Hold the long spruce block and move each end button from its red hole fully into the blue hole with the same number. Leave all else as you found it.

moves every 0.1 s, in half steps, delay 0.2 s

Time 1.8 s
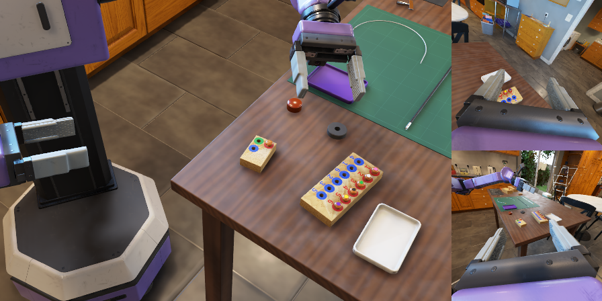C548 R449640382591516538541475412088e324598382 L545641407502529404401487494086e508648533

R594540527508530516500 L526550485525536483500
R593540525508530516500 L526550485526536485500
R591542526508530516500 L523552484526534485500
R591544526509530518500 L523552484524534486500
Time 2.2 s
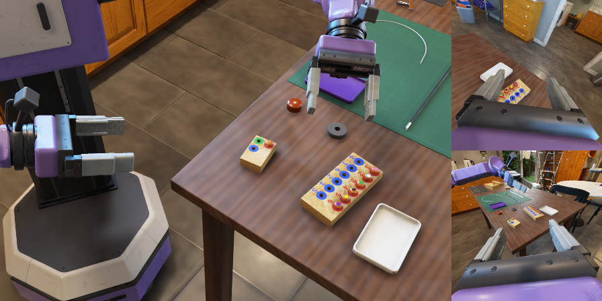C548 R467647387595524521526483405088e337605378 L550651404483545412402496517086e517641523

R589544525511530517500 L521554485523534484500
R589542521510530515500 L521554488523536484500
R589542518510530515500 L519556488525536483500
R590544520510530515500 L516556488526534485500
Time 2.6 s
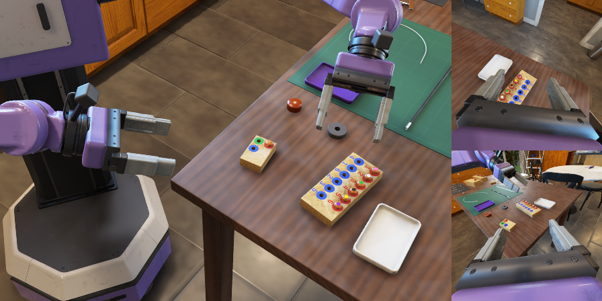C548 R483655391594533507511490401088e349626375 L553660401471558424407501536086e523634513

R590548520510532515500 L512556487526534485500
R588552519510532515500 L508558489523534484500
R583554514509530513500 L504558489523534484500
R578554513507528514500 L500556491523532484500
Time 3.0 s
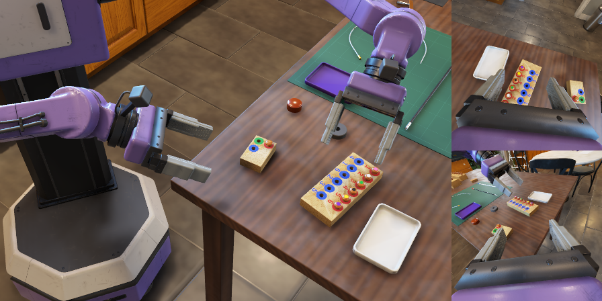C548 R498663394591541494495496400088e366635380 L556669399462571440417502555086e527627500

R566552507506524513500 L498548492521528488500
R550544502505520511500 L496538496517522489500
R531532500504514507500 L496524497510516493500
L496512497
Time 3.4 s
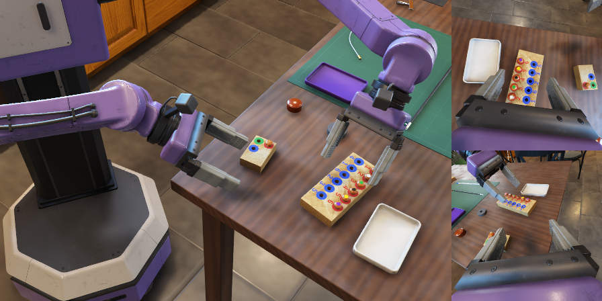C548 R509670395586548484482499402088e378637386 L556677398459579455426501568086e528624490

hold
L498502501502500499500
hold
hold
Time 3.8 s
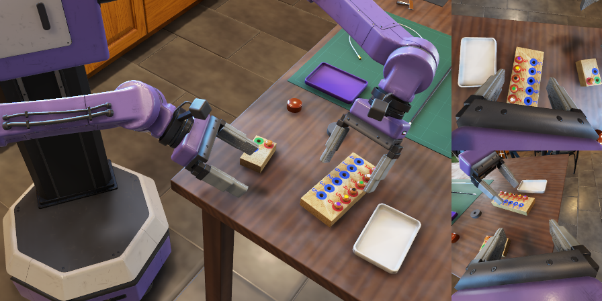C548 R512674395584550480477500403088e383638390 L555680397459582459430500572086e528623486

L499522498
L499544498
L499550498
L499540498
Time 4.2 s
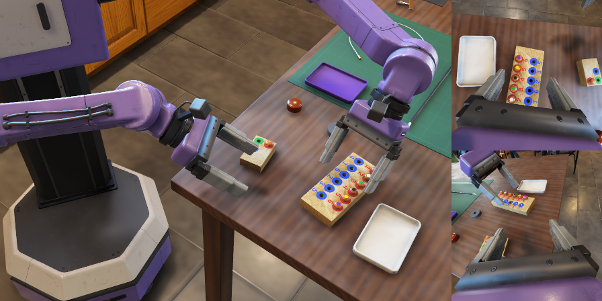C548 R512673395584550480477500403088e383638390 L555682397459582460430500571086e528623486

hold
L498510501
hold
hold
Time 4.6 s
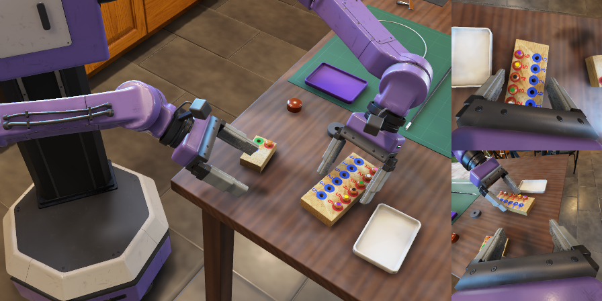C548 R512674395584550480477500403088e383638390 L555688397459582460430500571086e528624484

hold
hold
L500498500500500500460
L500498500500500500460
L500498500500500500460
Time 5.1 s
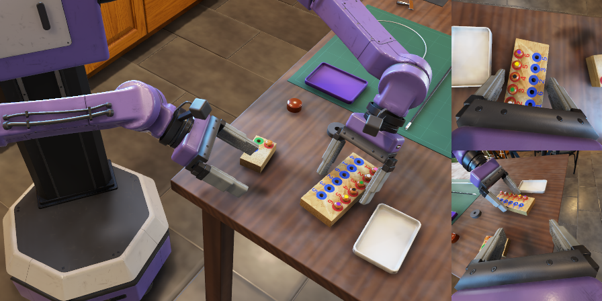C548 R512674395584550480477500403088e383638390 L555688397459582460430500571086e528624484

L497498499500500500490
L497498499500500500490
L500498500500500500490
L496496500500504500500
L486492498500512500500
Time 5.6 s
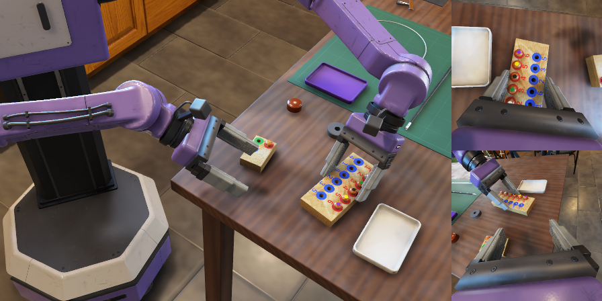C548 R512674395584550480477500403088e383638390 L555688397459582460430500571069e528624484

L471492496500522500500
L458492496500532500500
L449496496500538500500
L444496495500542500500
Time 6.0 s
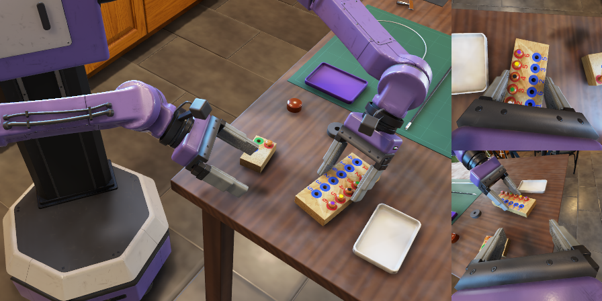C548 R512674395584550480477500403088e383638390 L551687397455582464438500578069e528624483

L442498495500544500500
L442498495500544500500
L442498495501544502500
L442498495501544502500
